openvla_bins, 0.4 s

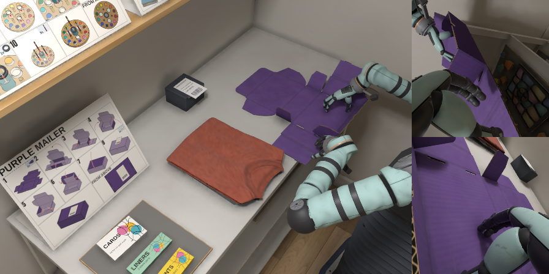R 524 -110 1662, 0 68 73, -100 -4 3, 68, tips 13 0 105, 18 79 106, 3 80 105. L 392 48 1475, -47 38 80, -47 65 -59, 43, tips 13 -11 104, 18 -67 105, 3 -67 105. Base. Camera 1140, 0 -69 -72

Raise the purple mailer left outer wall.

128 128 128 128 128 128 216 128 128 128 128 128 128 128 128 128 143 150 140 154 113 176 131 128 131 128 128 127 128 128 129 128 128 128 128
